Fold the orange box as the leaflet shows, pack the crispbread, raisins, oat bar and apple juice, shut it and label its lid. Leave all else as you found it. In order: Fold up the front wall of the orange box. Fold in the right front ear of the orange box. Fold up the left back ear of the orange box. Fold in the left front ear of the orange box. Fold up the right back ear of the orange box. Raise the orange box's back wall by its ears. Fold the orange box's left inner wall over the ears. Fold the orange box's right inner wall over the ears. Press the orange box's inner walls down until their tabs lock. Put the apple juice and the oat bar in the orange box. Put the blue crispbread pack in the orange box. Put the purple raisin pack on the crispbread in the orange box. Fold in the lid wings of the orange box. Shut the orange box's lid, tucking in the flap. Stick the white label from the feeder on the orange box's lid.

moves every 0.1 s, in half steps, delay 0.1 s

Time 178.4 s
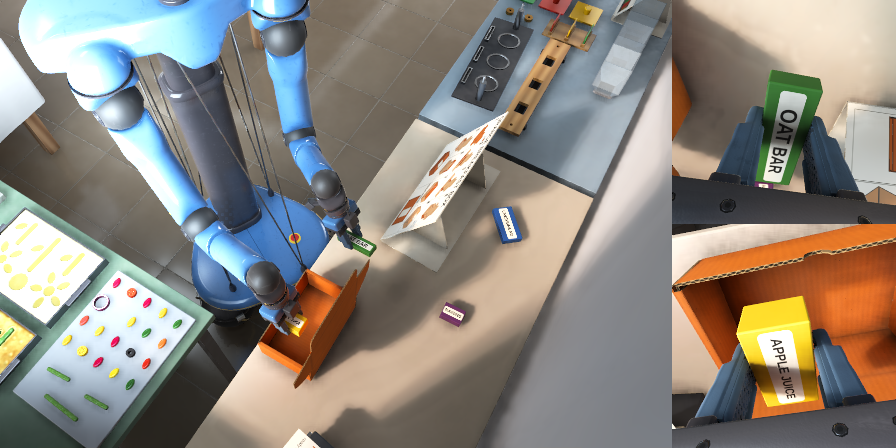C560 R468846373519598490550499587048e407821432 L508853435531593478558500582035e468836515

R521532482
R539568467499500502500
R533588473
R517592487
R506576496
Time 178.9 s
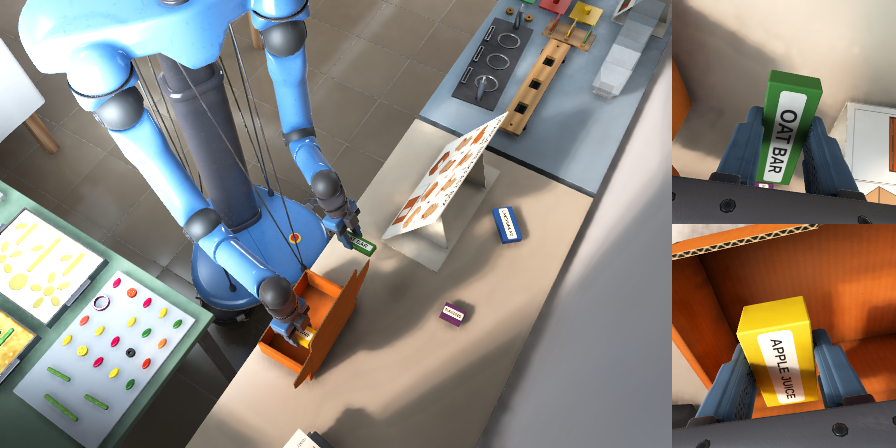C560 R474859368517598490550500587048e409819430 L508853435531593478558500582035e468836515

R500554500
R499534502
R499522502498500499514
R499512502
hold
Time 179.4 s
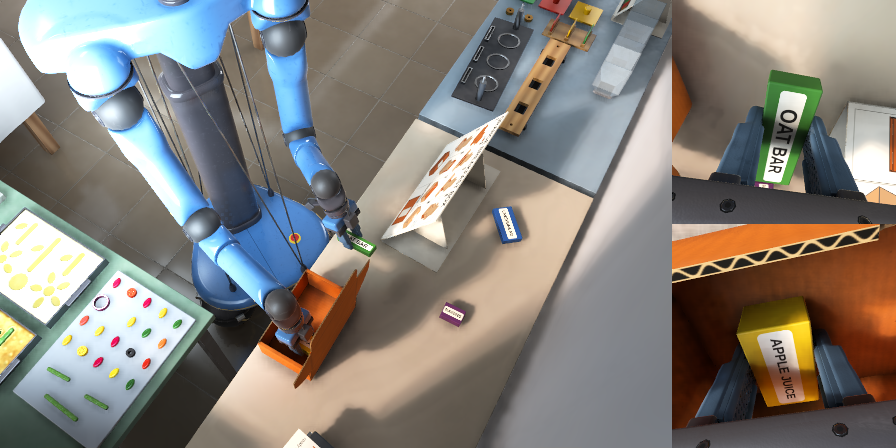C560 R474873367518598489550500587048e408820431 L508853435531593478558500582035e468836515

hold
hold
hold
R499456502
R497414503 L496496499
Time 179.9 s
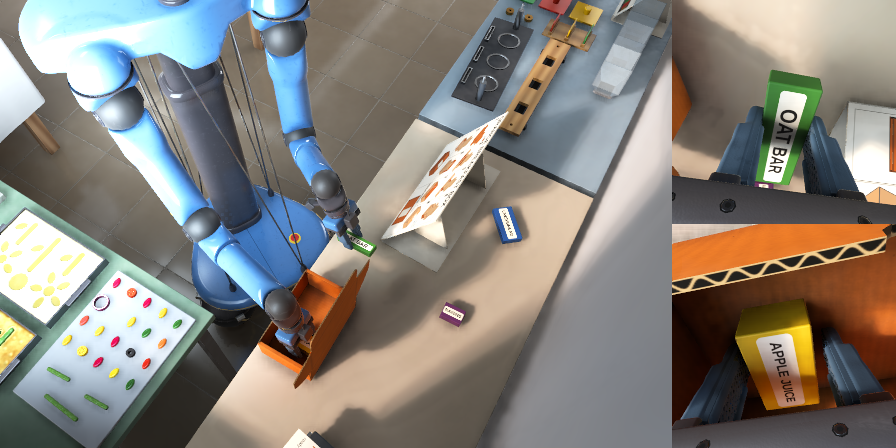C560 R474874368518598489550500587062e408821431 L508853435531593478558500582035e468836515

R495400502 L476480485497500497500
R491406501 L452464466496498494500
R482428498501502498500 L443462446496498494500
R471454492501502498495 L440468430498498495500
R463478485499504497500 L438476417
